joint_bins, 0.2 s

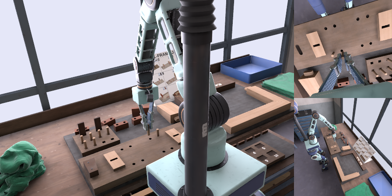R joints -1 23 -11 125 8 33 -10, 413 -53 115, 0 0 -100, 9 100 0, 11. Torso joints 377. Base. Camera -449 490 731, 76 -49 -43, -56 -82 -7

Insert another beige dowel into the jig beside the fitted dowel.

130 130 128 130 129 124 126 0 128 128 128 128
